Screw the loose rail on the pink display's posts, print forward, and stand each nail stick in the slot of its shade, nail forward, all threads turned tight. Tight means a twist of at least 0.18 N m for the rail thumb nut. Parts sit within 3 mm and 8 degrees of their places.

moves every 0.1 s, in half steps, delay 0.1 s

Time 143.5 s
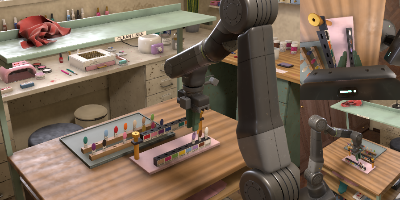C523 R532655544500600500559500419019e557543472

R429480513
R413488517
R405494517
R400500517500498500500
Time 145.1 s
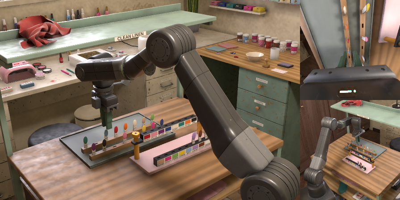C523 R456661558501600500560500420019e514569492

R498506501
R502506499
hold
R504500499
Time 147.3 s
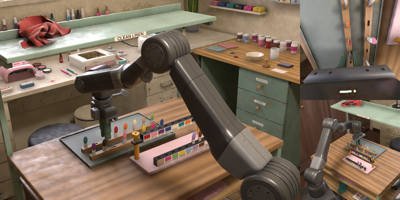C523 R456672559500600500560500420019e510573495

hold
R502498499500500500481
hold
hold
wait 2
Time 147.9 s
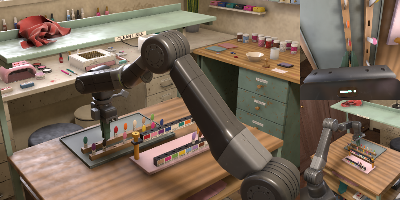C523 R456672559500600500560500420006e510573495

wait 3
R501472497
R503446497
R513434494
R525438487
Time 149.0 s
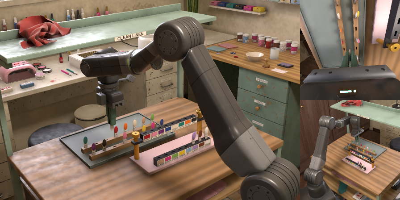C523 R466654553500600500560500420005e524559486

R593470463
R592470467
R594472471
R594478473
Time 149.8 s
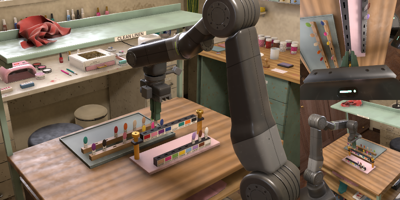C523 R507646540500600500560500420005e551544470

R590544491500502500500
R578552495
R556554496
R533550497
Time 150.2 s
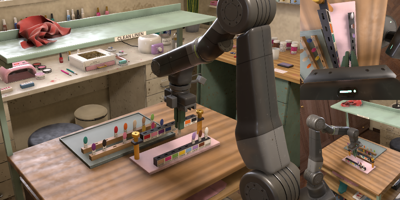C523 R523655539499600500559501419005e555543469

R515534499
R506518500
R502508499
R499504498
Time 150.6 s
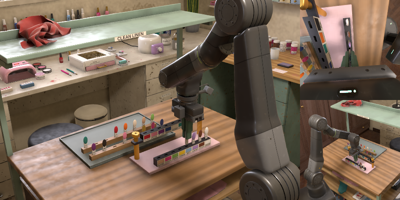C523 R528663539500600500559500419005e554544473

hold
hold
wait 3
R500500500
hold
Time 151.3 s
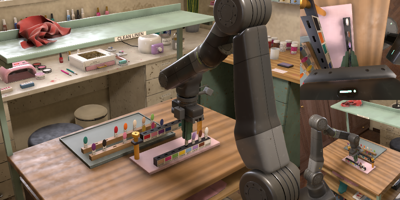C523 R528663539500600500559500419005e553544473

hold
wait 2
R502502499
R502506499
R502508499
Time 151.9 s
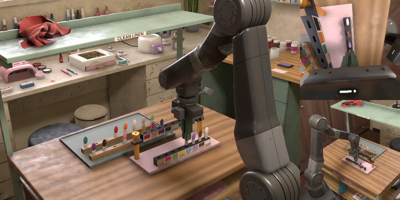C523 R528664539500600500559500419005e553544474

R501510497
R501510497
R500510500
R500510500
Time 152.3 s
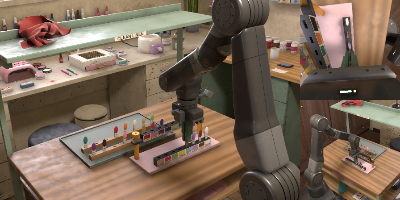C523 R528666539500600500559500419005e552545475

R501512497
R501508497
R500504500
R500500500500500500514
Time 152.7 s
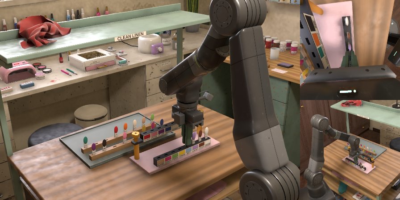C523 R528668539500600500559500419005e551545476

hold
hold
hold
hold
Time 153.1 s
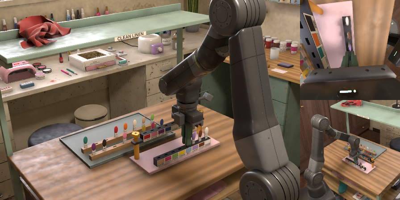C523 R528668539500600500559500419007e551545476

hold
hold
hold
R501482497
R501462497
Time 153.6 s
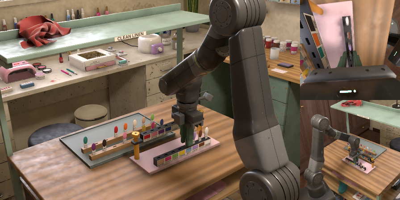C523 R528668539500600500559500419019e551545476

R501450497
R500450500
R492454507
R480462515
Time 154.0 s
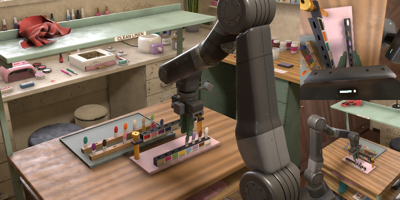C523 R527658539500600500559501419019e555543471

R459472529
R442482541
R426492550
R419500555500498500500
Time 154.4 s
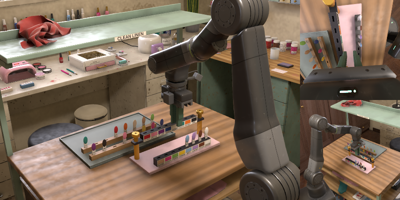C523 R517652546500600500559500419019e552544474

R416508558
R418514557
R425520553
R435524545
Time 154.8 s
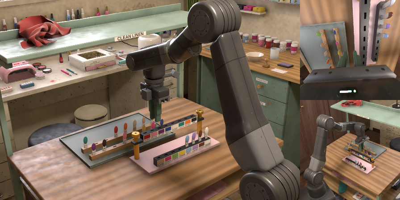C523 R497655561500600500560500420019e537554488

R453526530500498500500
R474526517
R490520508501500502500
R498514501
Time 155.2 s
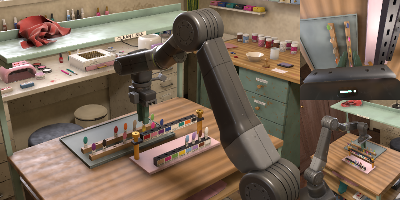C523 R490661565501600499560499420019e531559493

R502506499
hold
R502500499
hold
hold
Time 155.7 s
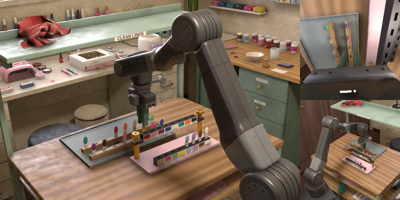C523 R490662566500600500560500420019e530560494

hold
R503510497
R503522497
R501532497
R502536499
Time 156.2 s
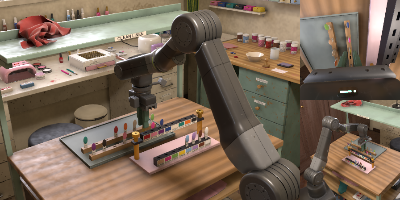C523 R490665565500600500560500420019e530561495

R502530499
R504520499
R501508497
hold
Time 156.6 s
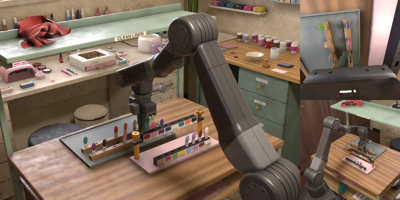C523 R490671565500600500560500420019e528563497

hold
R502498499500500500481
hold
hold
hold
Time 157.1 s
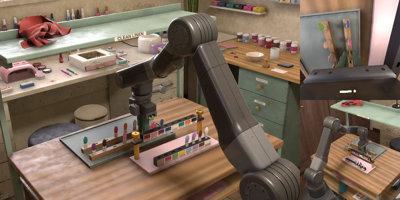C523 R490672565500600500560500420011e528563497

hold
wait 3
R503476497
R503450497
R509432490
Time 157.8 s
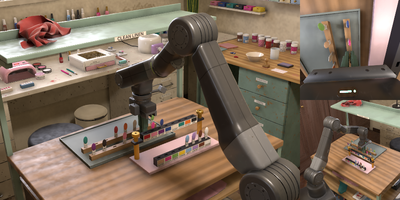C523 R490670565500600500560500420005e528562496

R520426483
R537426466
R553430451
R564440439
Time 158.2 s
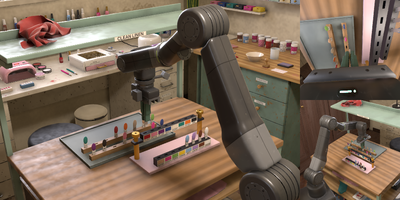C523 R494655561500600500560500420005e535555489

R570454432
R574478431
R572502432500502500500
R566530438
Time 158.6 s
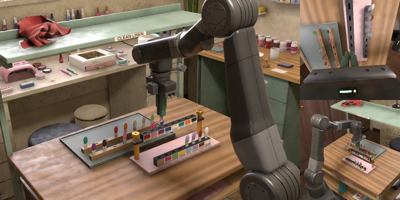C523 R509645547500600500560500420005e548545474

R557554445
R540568461
R523568475
R511548488
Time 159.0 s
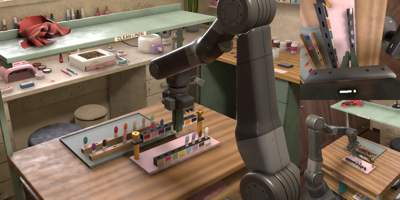C523 R521658535500600500559500420005e553543470

R505524496
R502508499
hold
hold
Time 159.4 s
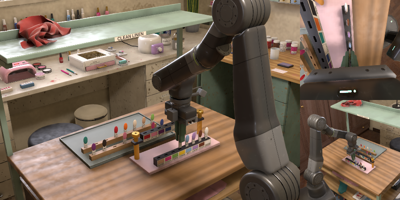C523 R522663534500600500559500420005e552544471

R502500499
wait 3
R499500498
R499502498
R499504498
R499508498
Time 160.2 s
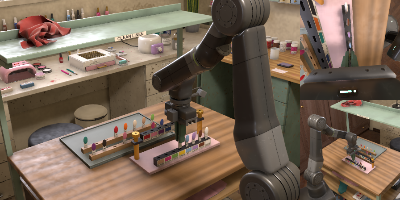C523 R522663534500600500559500420005e552544471

R502510499
R502510499
R500510500
R500510500
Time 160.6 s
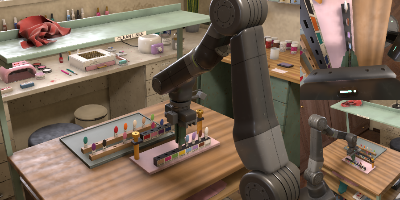C523 R522666534500600500559500420005e551544473

R501510497
R501508497
R502506499
R502502499499500498514
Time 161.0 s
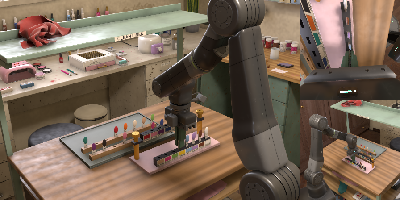C523 R522668534500600500559500420005e550545474

hold
R499500498
hold
hold
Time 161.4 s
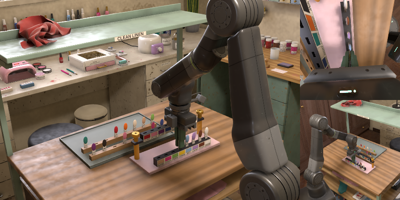C523 R522668534501600500559499420005e549545474

hold
hold
hold
R502480499501500502500
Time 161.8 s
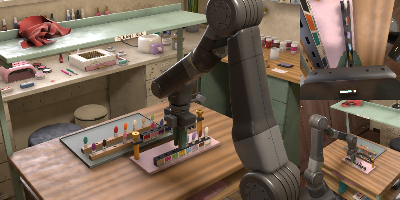C523 R522668534501600500559499420019e549545474

R502462499
R502450499
R501450502
R497456509
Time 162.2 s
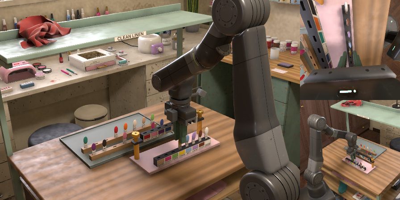C523 R522661534500600500559500420019e553543470

R489464525
R480476547
R470486569
R463494586
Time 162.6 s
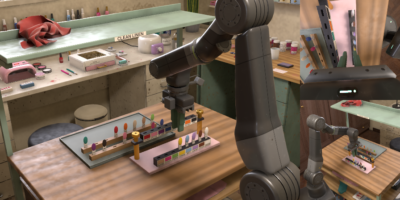C523 R519654540500600500559500420019e553543471

R458498596
R457504599
R459510598
R459514598
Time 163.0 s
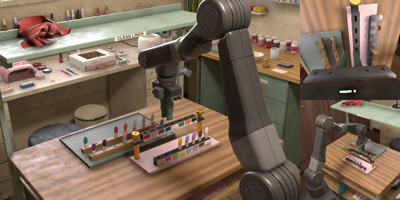C523 R509654563500600500559500420019e541553490

R458514596
R462516587
R468518576
R478518554
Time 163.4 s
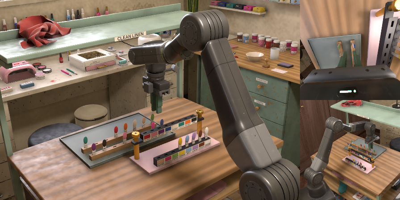C523 R501657582500600499559499420019e535563503

R486516532
R494512515
R501510504
R501508497500498500500
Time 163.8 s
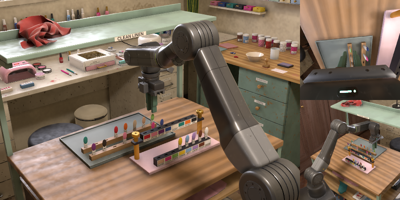C523 R498661590500600500559500420019e531570510

R501504497
hold
hold
hold
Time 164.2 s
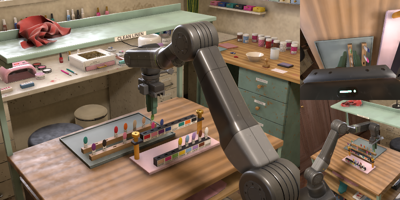C523 R498662590500600500560500420019e531571510

hold
R501510497
R501524497
R501534497
R501536497
R501530497
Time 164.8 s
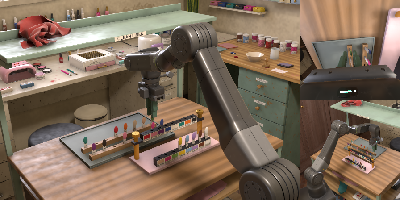C523 R498667590500600500560500420019e530572511

R501520497
R501510497
hold
hold
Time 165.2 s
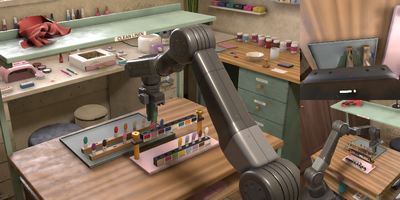C523 R498672590500600500560500420019e529573512

R502498499502500499481
hold
hold
hold
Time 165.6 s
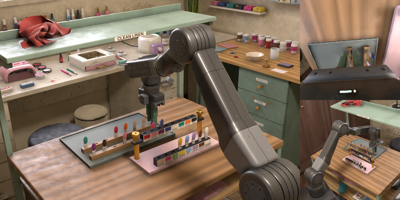C523 R498672590500600500560500420019e529573512

hold
hold
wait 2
R499472498
R501446497499500503500
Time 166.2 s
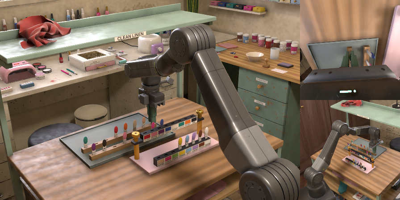C523 R498672590500600500560500420005e529573512

R507436489
R516442478
R526444459
R537448441
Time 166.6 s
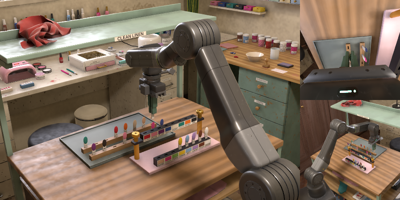C523 R499660588499600500560500420005e532568507

R542452425
R542454416499502498500
R538460413
R533468411
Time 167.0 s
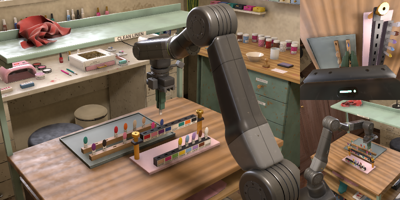C523 R507649573500600500560500420005e541555493

R528478408
R524488408
R519506407
R516524408
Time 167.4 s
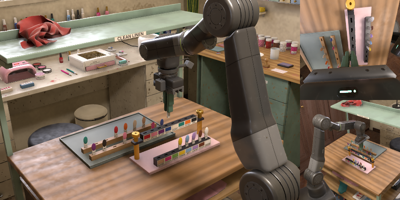C523 R513645553500600500559500420005e549546477

R509542415
R506556424
R502562444
R501558466
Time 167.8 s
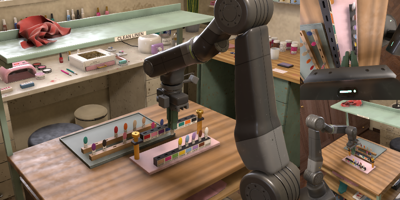C523 R516653534500600500559500420005e553543468

R501540485
R501520496501502502500
R501508497
hold
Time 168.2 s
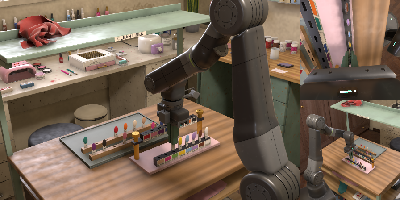C523 R516663530500600500559500419005e551543469

R500500500
hold
hold
hold
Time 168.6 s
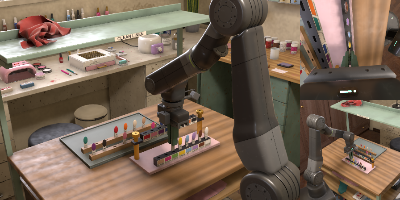C523 R515663530500600500559500419005e550544469

R502500499
R502502499
R502506499
R502508499
R502510499
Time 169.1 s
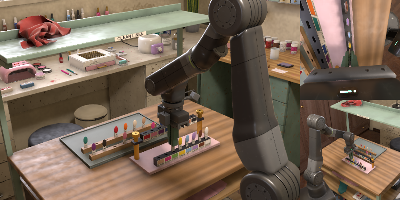C523 R516664530500600500559500419005e550544470

R502510499
R502510499
R501510497
R501510497
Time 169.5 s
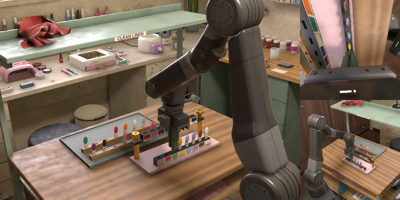C523 R516667530500600500559500419005e549544471

R502510499
hold
R500502500500500500514
hold
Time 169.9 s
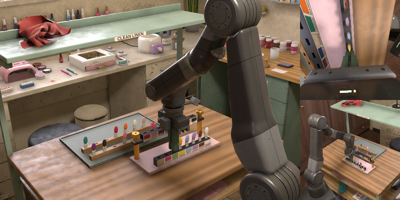C523 R516668530500600500559500419005e548545472

hold
hold
hold
hold
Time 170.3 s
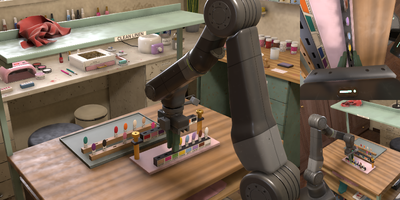C523 R516668530500600500559500419019e548545472

R501480497
R501462497
R502450499
R501448502
R497454509
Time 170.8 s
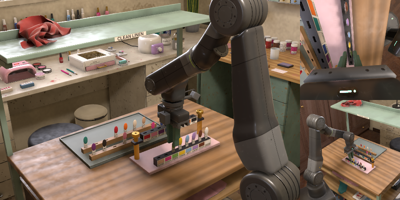C523 R516662530500600500559500419019e551543469

R492462522
R481472544
R474482566499498498500
R468492580
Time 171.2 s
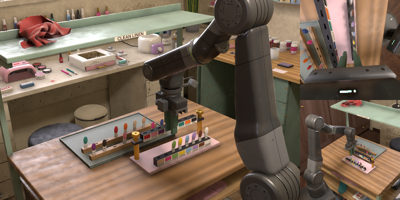C523 R513653535499600500559500419019e552543468

R462500589
R461508591
R462514589
R466520581
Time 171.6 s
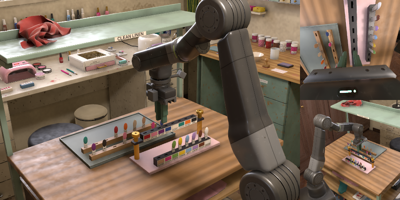C523 R505653554501600499560499420019e543550483

R471524571503498501500
R479526551
R489524529
R496518512
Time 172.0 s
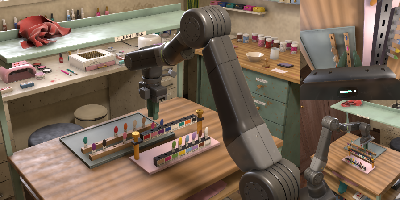C523 R499658570500600500560500420019e535558495

R501514502
R502508499
hold
hold
